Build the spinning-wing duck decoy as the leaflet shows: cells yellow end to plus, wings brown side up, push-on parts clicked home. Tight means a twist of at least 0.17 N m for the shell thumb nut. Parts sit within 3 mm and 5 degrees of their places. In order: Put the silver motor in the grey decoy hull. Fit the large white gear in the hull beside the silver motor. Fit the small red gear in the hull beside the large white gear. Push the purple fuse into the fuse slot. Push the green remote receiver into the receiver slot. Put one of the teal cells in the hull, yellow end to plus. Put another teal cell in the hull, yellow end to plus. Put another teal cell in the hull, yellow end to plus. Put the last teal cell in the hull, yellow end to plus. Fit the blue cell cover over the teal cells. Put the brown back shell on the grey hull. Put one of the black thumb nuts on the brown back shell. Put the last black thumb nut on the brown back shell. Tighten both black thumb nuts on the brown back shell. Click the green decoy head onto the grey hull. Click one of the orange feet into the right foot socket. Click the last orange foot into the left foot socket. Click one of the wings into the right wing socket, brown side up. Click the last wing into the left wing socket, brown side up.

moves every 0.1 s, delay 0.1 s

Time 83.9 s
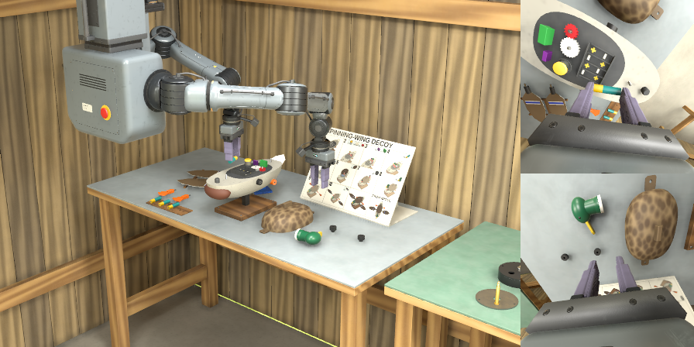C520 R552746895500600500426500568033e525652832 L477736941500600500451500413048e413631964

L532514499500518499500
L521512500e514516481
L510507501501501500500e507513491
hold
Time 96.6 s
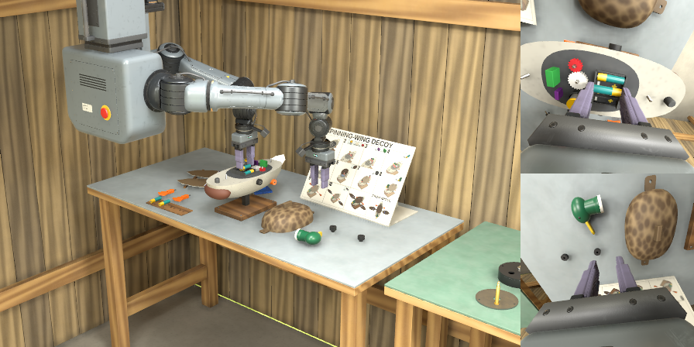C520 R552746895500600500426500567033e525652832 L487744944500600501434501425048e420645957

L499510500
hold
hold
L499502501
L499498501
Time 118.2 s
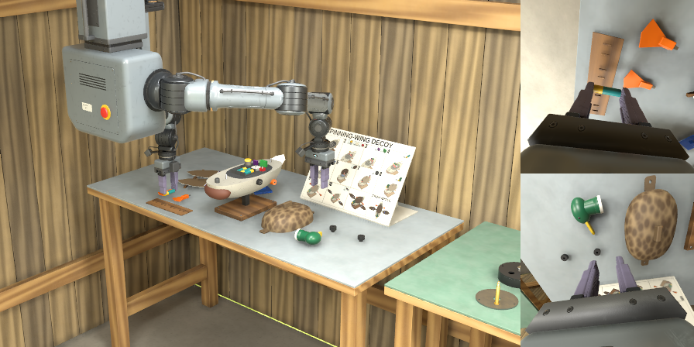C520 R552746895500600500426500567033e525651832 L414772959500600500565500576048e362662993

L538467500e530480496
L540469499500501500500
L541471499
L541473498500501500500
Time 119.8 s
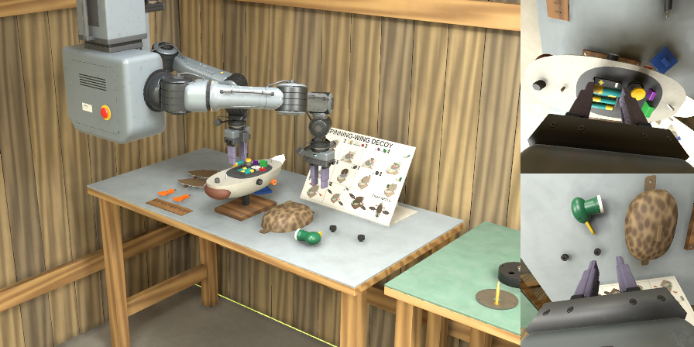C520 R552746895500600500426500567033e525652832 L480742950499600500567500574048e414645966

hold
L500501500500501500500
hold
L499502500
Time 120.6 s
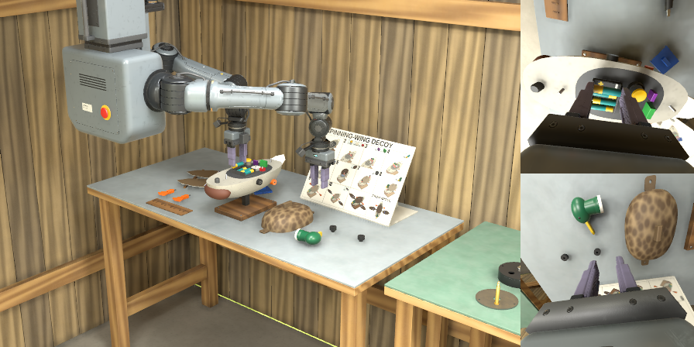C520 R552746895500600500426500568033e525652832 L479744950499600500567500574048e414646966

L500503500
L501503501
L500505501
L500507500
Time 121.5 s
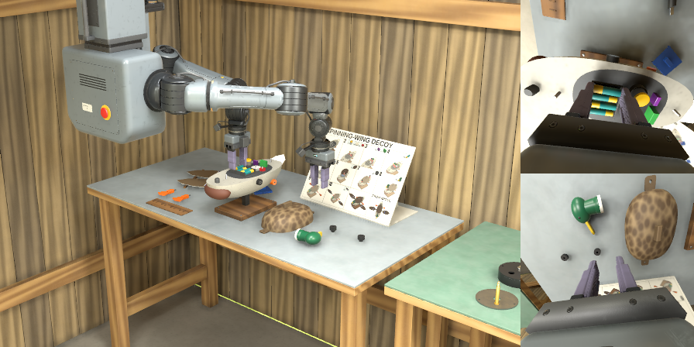C520 R552746895500600500426500567033e525652832 L479747950499600500567500574048e414648966

hold
hold
L499496499
L499487499
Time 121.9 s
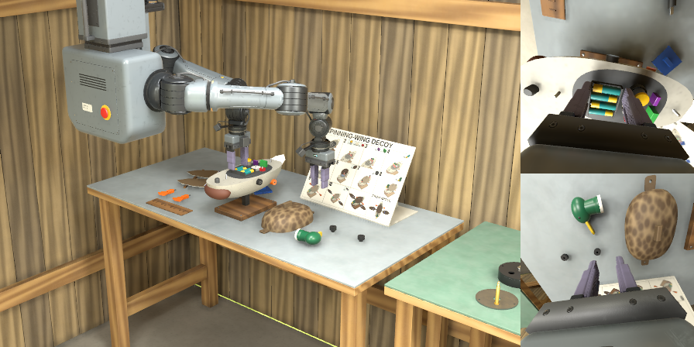C520 R552746895500600500426500567033e525652832 L479747950499600500567500574054e414648966

L500480500
L501478501
L500478500
L500476500e498481501
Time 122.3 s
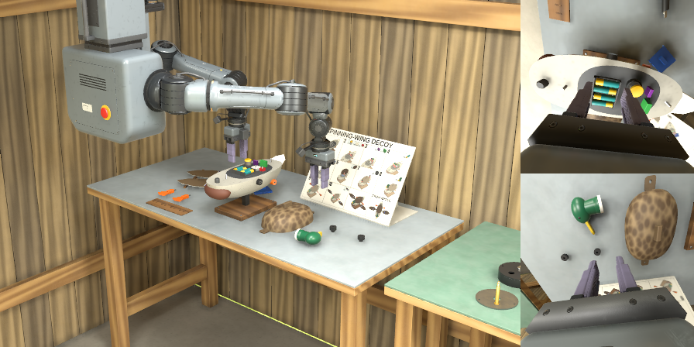C520 R552746895500600500426500567033e525652832 L479738950499600500567500574053e413644967

L500479500e499479499
L501486500e500485498
L500493499e500490498
L500497500
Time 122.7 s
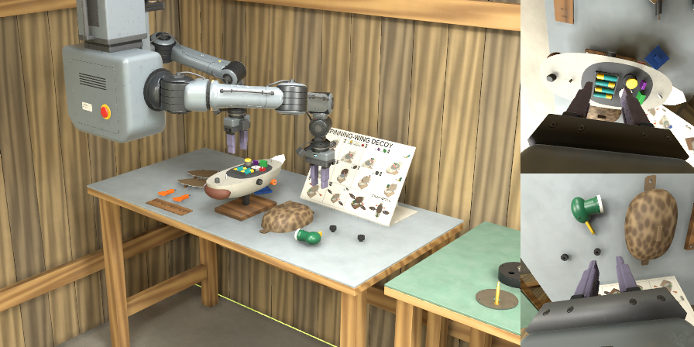C520 R552746895500600500426500567033e525651832 L480731950500600500567500574053e413636967

hold
hold
hold
B502498500
B508491500
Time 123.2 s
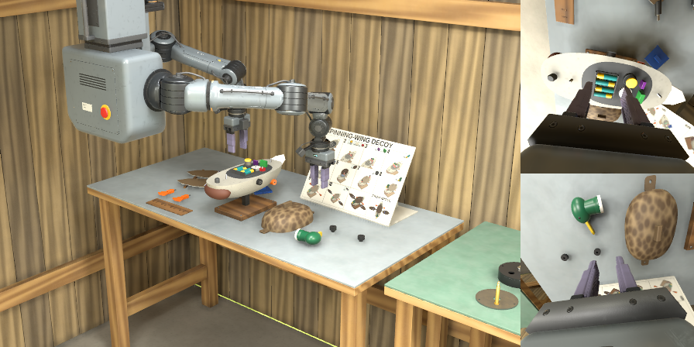C520 R552746895500600500426500567033e526651832 L480730950499600500567500574053e413635966

B517481500
B525471500
B531463501
B536457501
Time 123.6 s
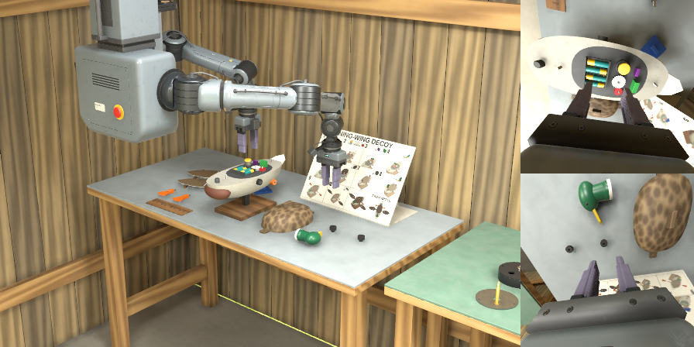C520 R568746894500600500426500567033e541651832 L495730950499600500567500574053e428635966

B539454501
B539454501
B538455500
B535459500
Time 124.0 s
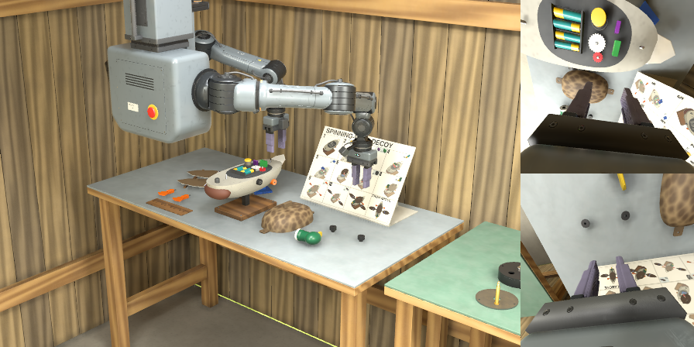C520 R595746894500600500426500567033e568651831 L522730949499600500567500574053e455635965

B530465501
B523473501
B515482500
B506492500
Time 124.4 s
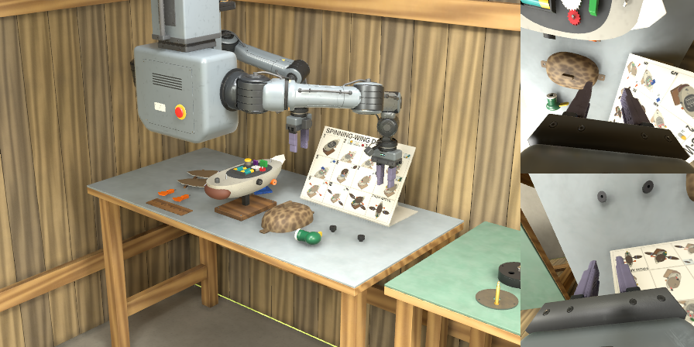C520 R611745894500600500426500567033e582651831 L538730949499600500567500574053e469635965

hold
hold
hold
hold
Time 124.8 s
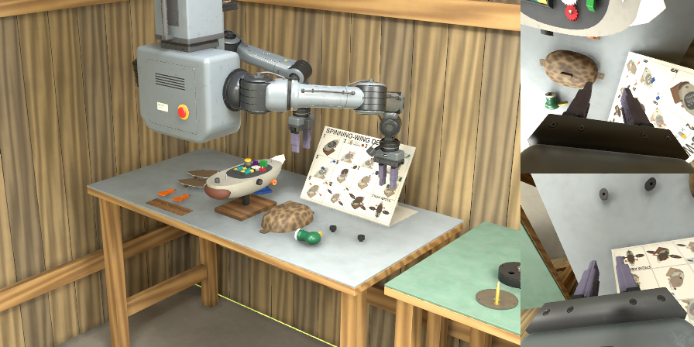C520 R611746894500600500426500567033e585651831 L538730949499600500567500574053e472635964

hold
L495494508
L488489518499501500500
L481491530498504499500
L475498538497506499504
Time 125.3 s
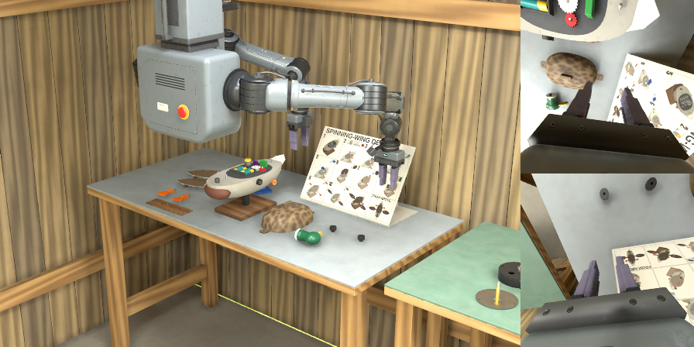C520 R612746894500600500426500567033e585651831 L535727954500600499568501573053e465633970

L472504542497507499500
L472508542496508498500e467500524
L472512541496508498500e468501521
L473514540496509498500
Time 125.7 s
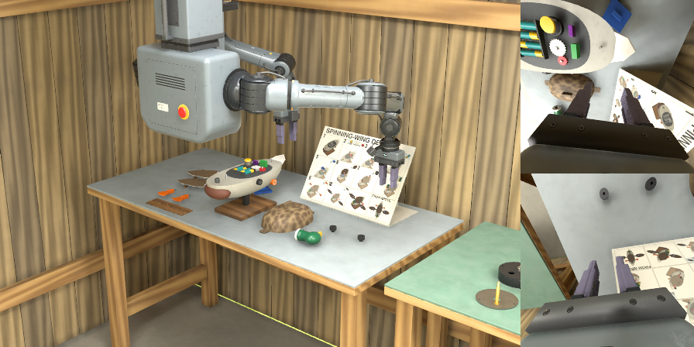C520 R612746894500600500426500567033e585651831 L523729973502600494576503565057e451633981

L473517539496509498500
L473519538496509497500
L473522536496509497500
L474525535496509497500
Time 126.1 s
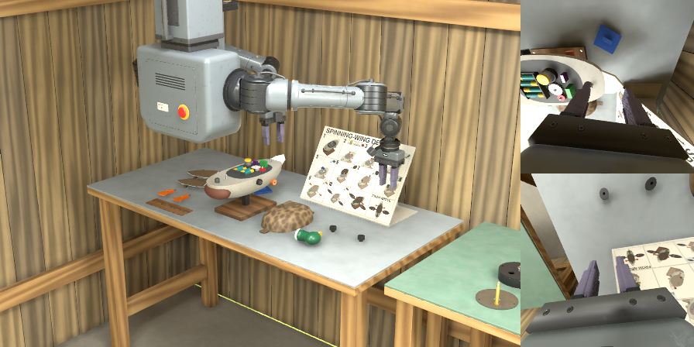C520 R612746894500600500426500567033e585651831 L512736988504599488584503555057e442636986

L475531531496509497500
L477535526496509497500
L482542515497508497500
L488546504497507497500
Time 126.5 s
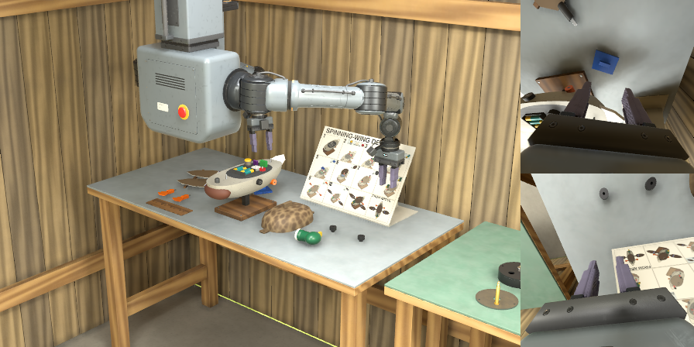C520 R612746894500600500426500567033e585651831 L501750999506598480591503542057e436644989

L496547490497506497500
L504542480499505497500
L507531479500503499500
L506518484
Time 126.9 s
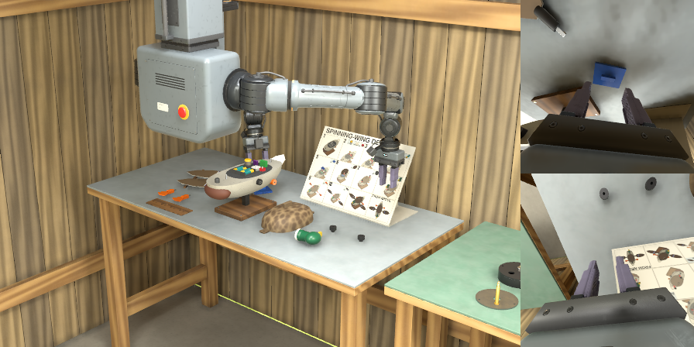C520 R612746893500600500426500567033e585651831 L499771997508597475595500532057e439659987

L503508493
hold
L500500500
hold
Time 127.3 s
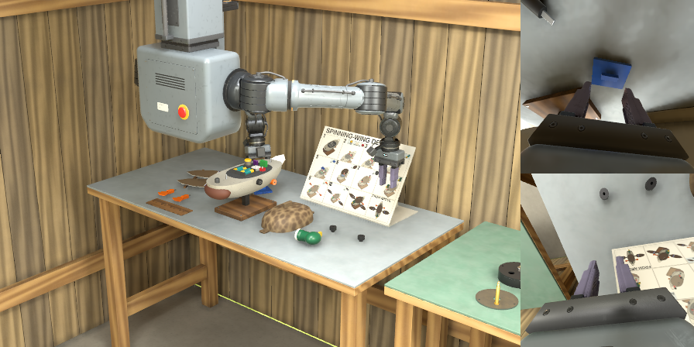C520 R612746894500600500426500567033e585651831 L500775995508597476595500532057e440660986

L501502499
L502513498
L504524497
L503523497500500499500
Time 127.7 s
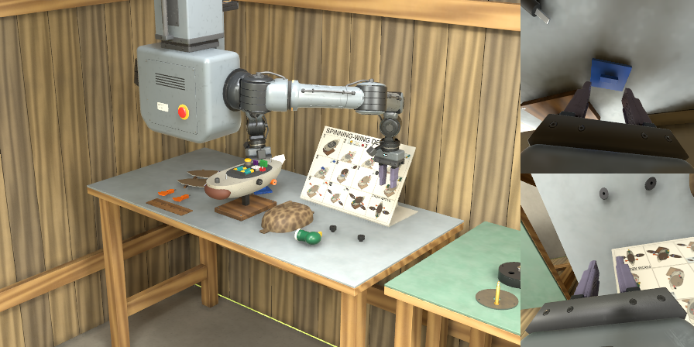C520 R612746894500600500426500567033e585651831 L501779994508597476595500532057e441662986

L501515498
L500508500500500500500
L501504500
hold
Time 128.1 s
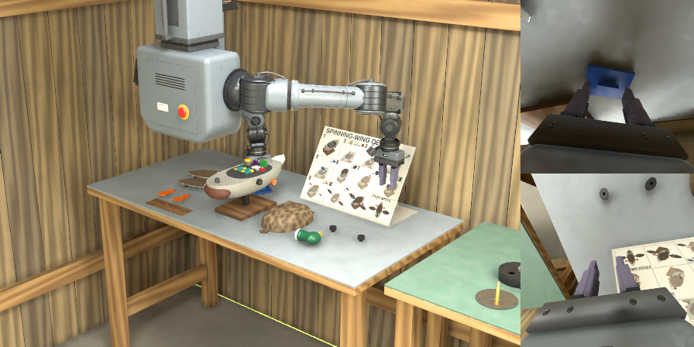C520 R612746894500600500426500567033e585651831 L502785993508597475595500532057e444668983

hold
L500500500500500500460
L500500500500500500460
L500500500500500500460
hold
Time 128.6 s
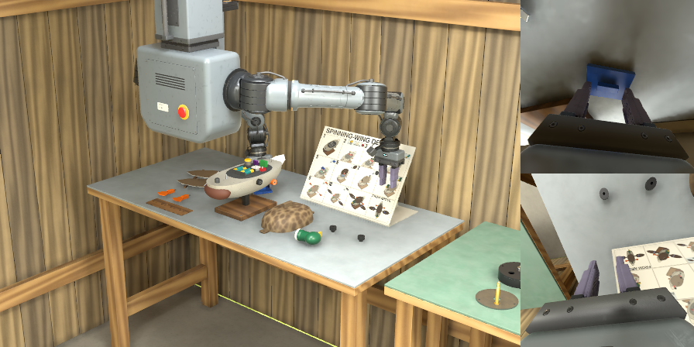C520 R612746894500600500426500567033e585651831 L502785993508597475595500532049e444668983

L500500500500500500460
L500500500500500500464
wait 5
L500496500
L500491501
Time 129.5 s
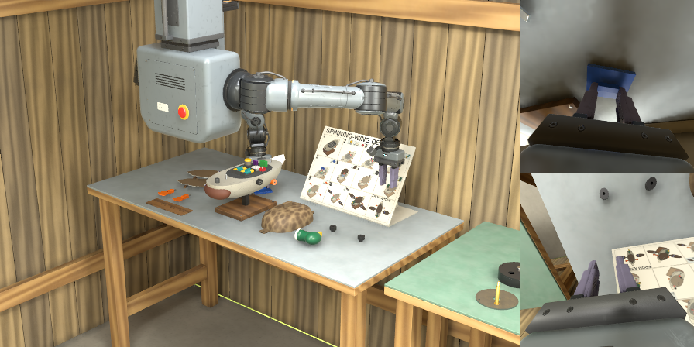C520 R612746894500600500426500567033e585651831 L502785993508597475595500532035e444668983

L497484507
L494477514
L490466519
L488458519
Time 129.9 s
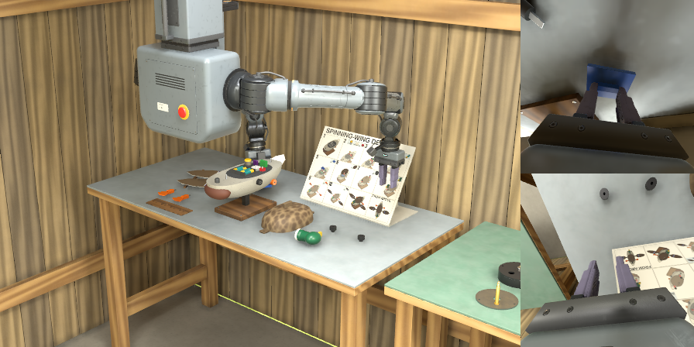C520 R612746893500600500426500567033e585651831 L501778996508597476595500532035e441663985

L486452514500502500500
L486451505500505500500
L486452493501511500500
L487454482501517501500
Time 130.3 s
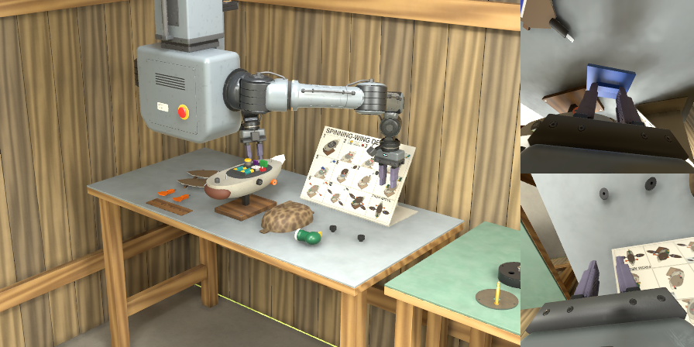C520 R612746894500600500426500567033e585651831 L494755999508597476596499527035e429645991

L487459471501521501500e485471502
L488465463501524501500
L490473457501526501500
L492478453500526501500
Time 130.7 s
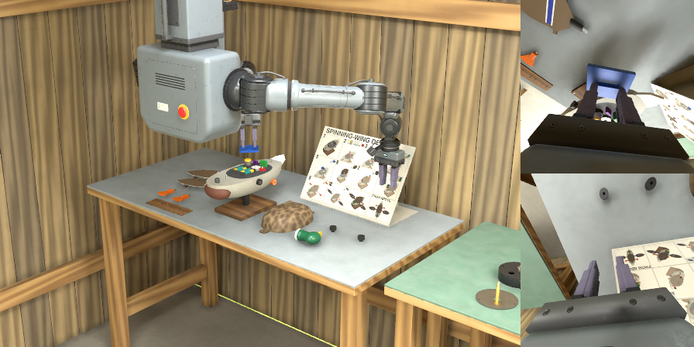C520 R612746894500600500426500567033e585651831 L488738988499597478600499494035e424633991

L492484450499526501500
L493488448499526501500
L494495448498525501500
L495501448498522501500e522494493
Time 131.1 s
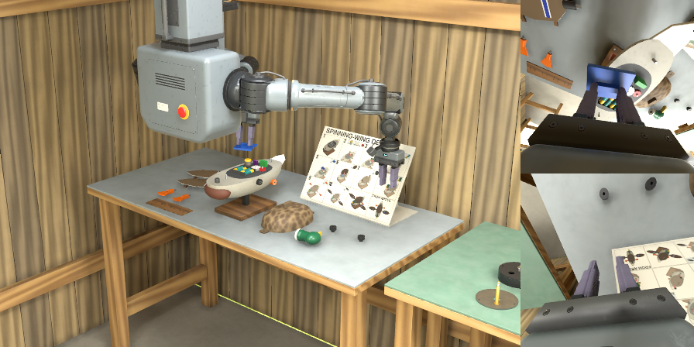C520 R612746894500600500426500567033e585651831 L485731966490597480589500455035e428628990

L496511449498519501500
L497520455498515501500
L498522471498508501500
L499519487
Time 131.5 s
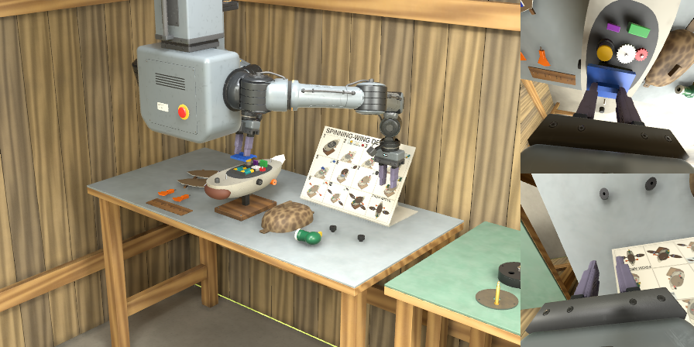C520 R612746893500600500426500567033e585651831 L483737945483597480575500433035e439632987

L500511496
hold
hold
hold
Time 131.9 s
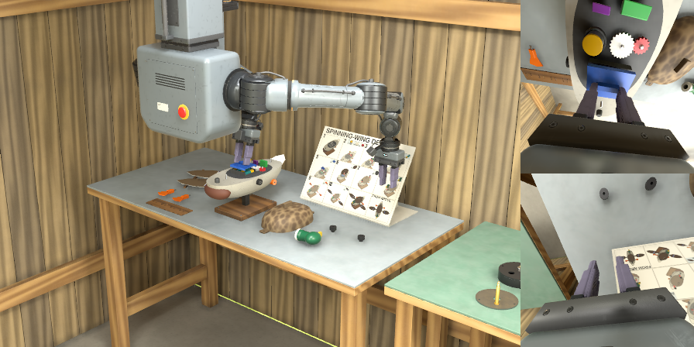C520 R612746894500600500426500567033e585651831 L483741944483596480574500433035e440634987

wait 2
L499501501501500500500
L499503502
L499504501
L500504500
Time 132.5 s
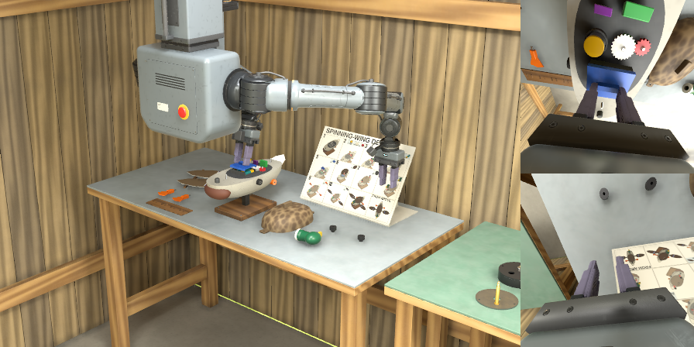C520 R612746894500600500426500567033e585651831 L483742944483597481574500433035e440634987

L500505500
L500506500
L500507500
L500507500
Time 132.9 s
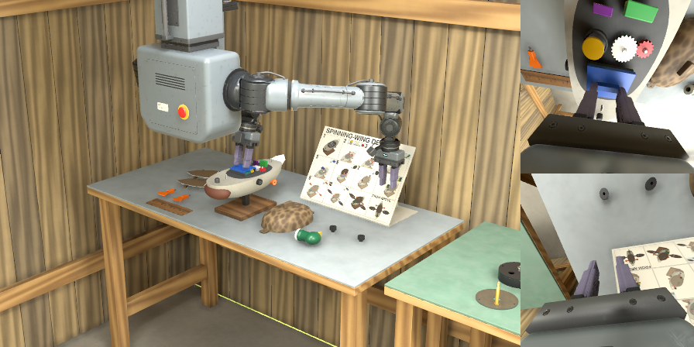C520 R612746894500600500426500567033e585651831 L483744944482597481574500433035e440636987

L500507500
L500509500
L500509500501500500500
hold
hold
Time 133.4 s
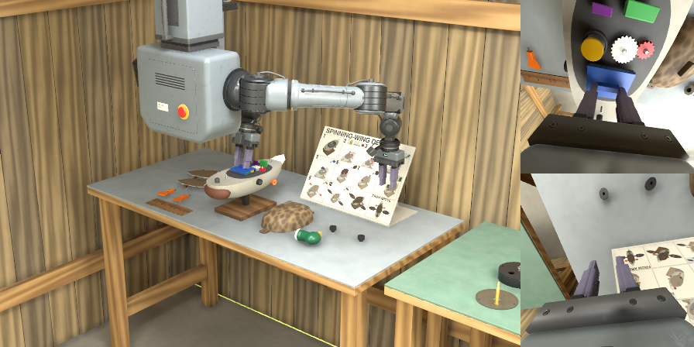C520 R612746894500600500426500567033e585651831 L483745944482597481574500433035e441636987

hold
L500506501
L500502501
L500499501
L500496500
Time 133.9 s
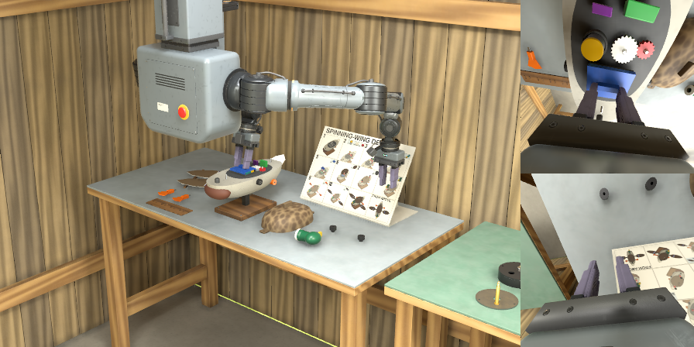C520 R612746893500600500426500567033e585652831 L483745944482597481574500433035e441636987

L500495500
hold
hold
L500495501500500500510
L500495501500500500507
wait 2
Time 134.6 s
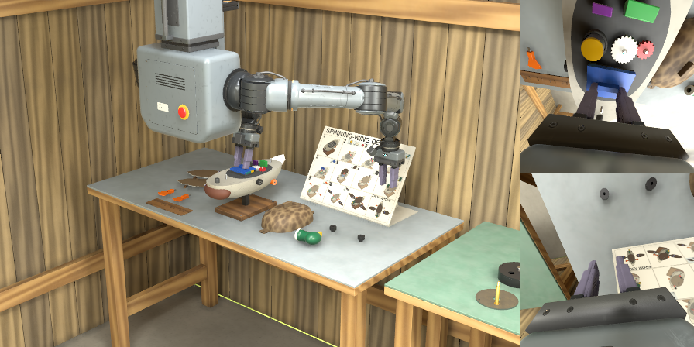C520 R612746893500600500426500567033e585651831 L483745944483597481574500433035e441636987

hold
hold
L500499500
L501491500
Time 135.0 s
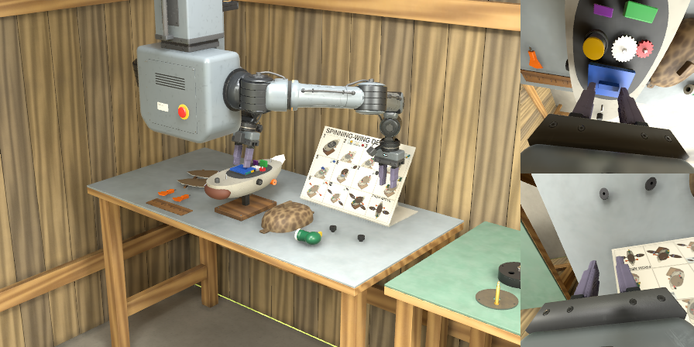C520 R612746894500600500426500567033e585651831 L483743944483597481574500433042e440636987

L502483501
L502480502e496483499
L503481500e498484498
L511488493502501499500
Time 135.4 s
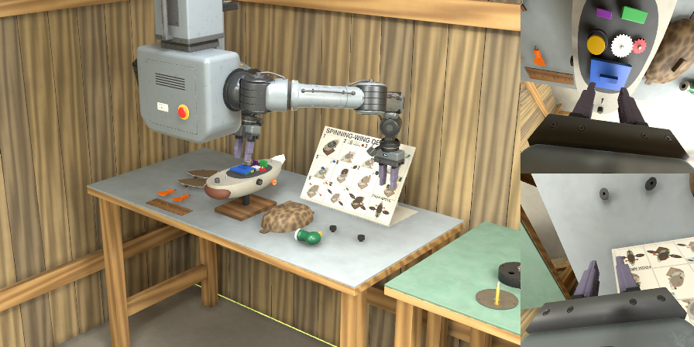C520 R612746894500600500426500567033e585652831 L484736945483597481574500433042e439631987

L520498485504501496492
L530508477508501492500
L537514472512502488500
L541518470514503485500
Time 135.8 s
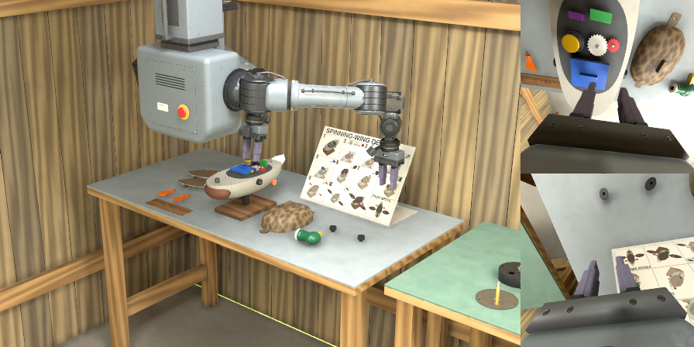C520 R612746894500600500426500567033e585652831 L494737937491599491573500432035e447630983

L541519470516503484500
L540521471515502485500e551511458
L538523471513502487500e546515457
L535527473509501492500e539523458
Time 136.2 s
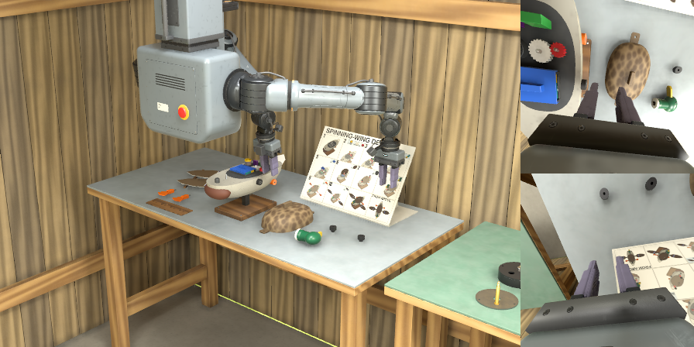C520 R612746893500600500426500567033e585652831 L512746924513598513570500429034e468635969

L531531475504501496500e529528465
Re500501500 L520527483e515530480
L509520492e503528495
L504511498e500517498
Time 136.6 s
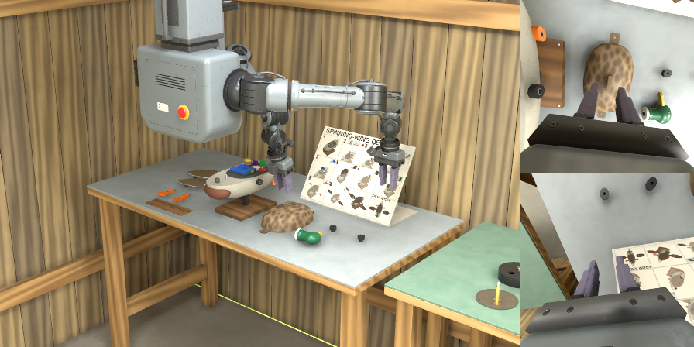C520 R612746893500600500426500567033e585651831 L523758915518597518569500428034e480646954

L501504500e500504499
Le500500499
hold
L500502500
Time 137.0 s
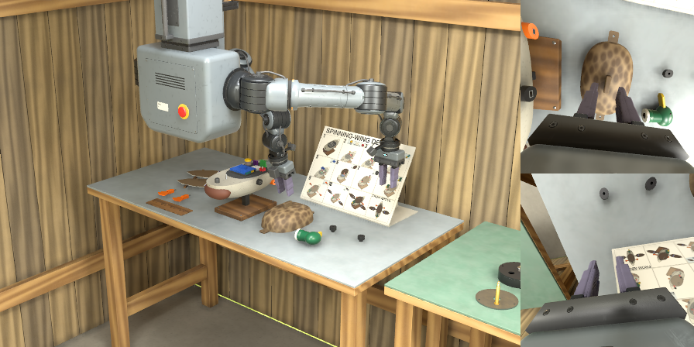C520 R612746894500600500426500567033e585651831 L524760914519597518569500428034e480650954

L502513501500499500500e497519502
L504523502500498500500e496530501
L502522502e498522498
L502515502e499511498
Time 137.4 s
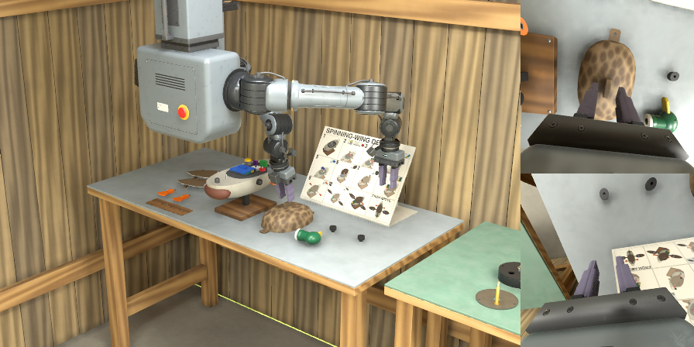C520 R612746893500600500426500567033e585651831 L525767915518597518571500429034e479659954

L501509501
L501504500
hold
hold
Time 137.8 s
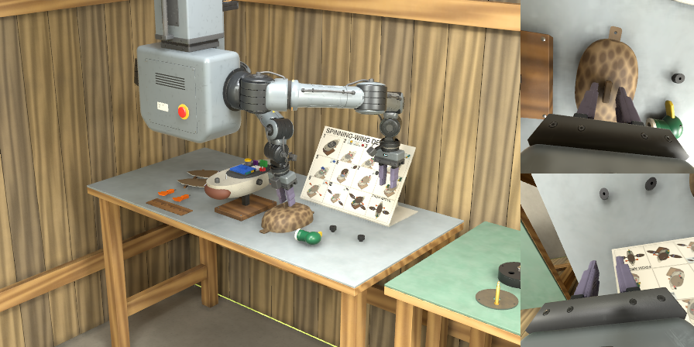C520 R612746894500600500426500567033e585651831 L525770915518597518571500429034e479661954

L500500500500500500466
hold
hold
hold
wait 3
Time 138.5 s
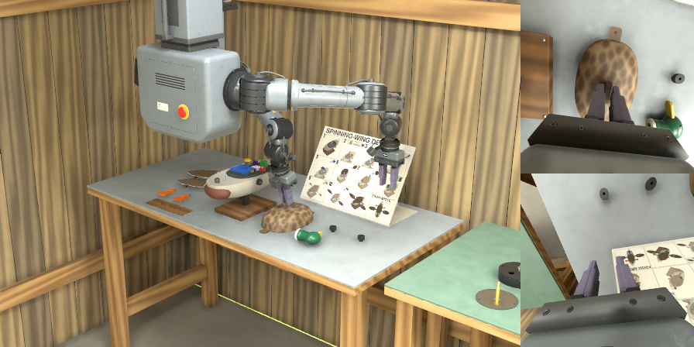C520 R612746894500600500426500567033e585651831 L525770915518597518571500429012e479661954

hold
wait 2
L500496500
L500491500
L500482500
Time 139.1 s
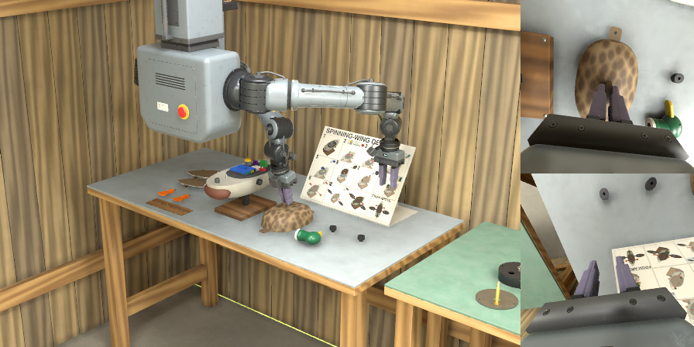C520 R612746893500600500426500567033e585651831 L525769915518597518571500429011e479660954

L499472501
L498460502
L497452503500499500500
L496448506e495458508
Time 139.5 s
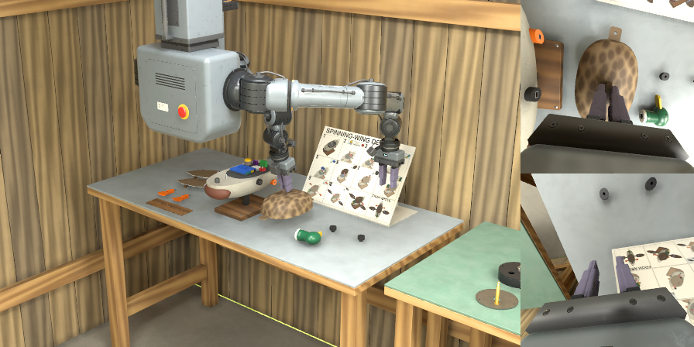C520 R612746894500600500426500567033e585651831 L524751916519596518571500430011e478649958

L493448509500499501500e493451507
L489450512500498501500e488448507
L486452515e482449509
L481457521500499500500e474457515
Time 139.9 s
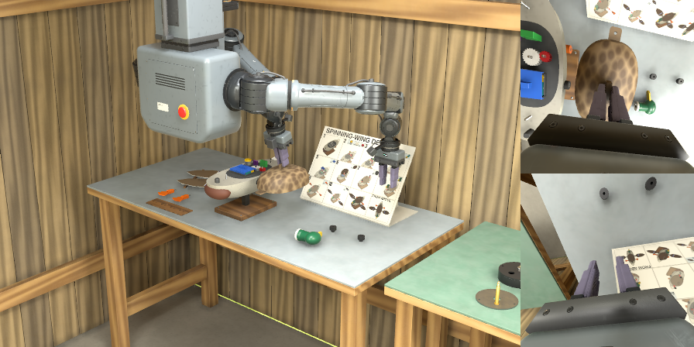C520 R612746894500600500426500567033e585651831 L520729921518597519572500431011e472627962

L477462526500499500500e468457516
L471472532e462465520
L467482536500498500500e458480525
L466495537
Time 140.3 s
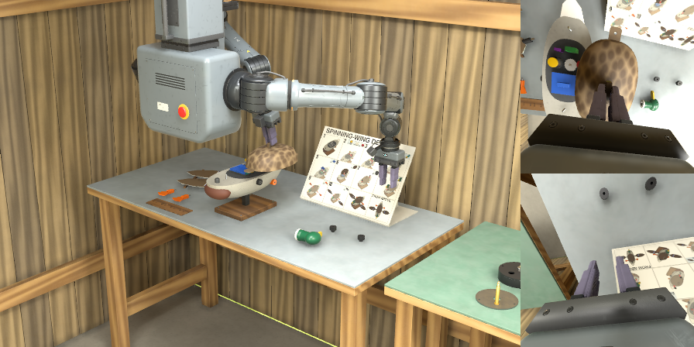C520 R612746894500600500426500567033e585651831 L509717933518596519573500432011e460614968

L467506536
L476511527
L485512517
L494507508
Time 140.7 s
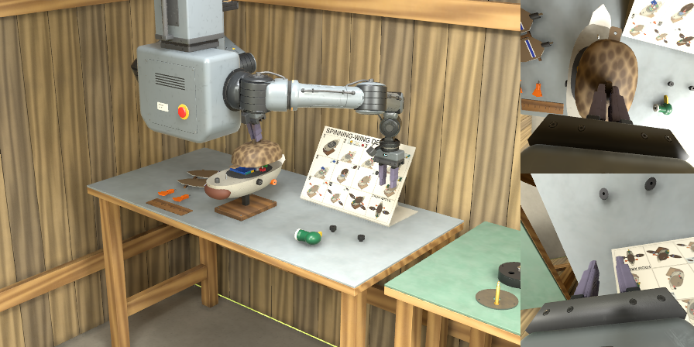C520 R612746894500600500426500567033e585651831 L496720947518597519574499433011e442616981

L498502502
hold
L500500499
L500500500
L496502504500500501500
L492504508
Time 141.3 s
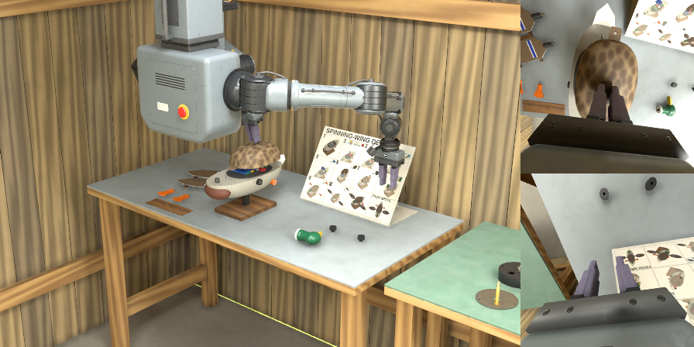C520 R612746893500600500426500567033e585651831 L496720947518596519574500433011e442616981

L490505509
L490505508
L493507507e495502502
L495509505
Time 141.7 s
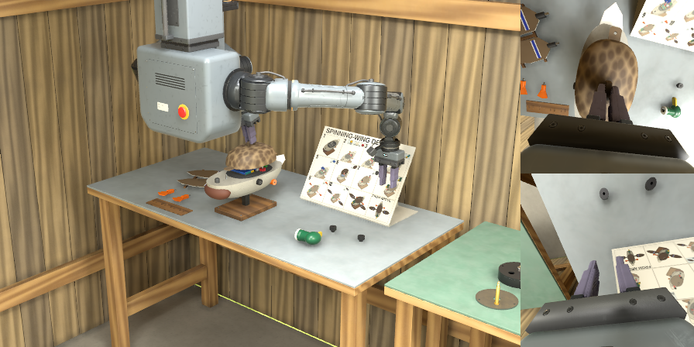C520 R612746894500600500426500567033e585651831 L491723951517597519574500433011e437618984

L497509503
L499508501
L500507500
L500505500
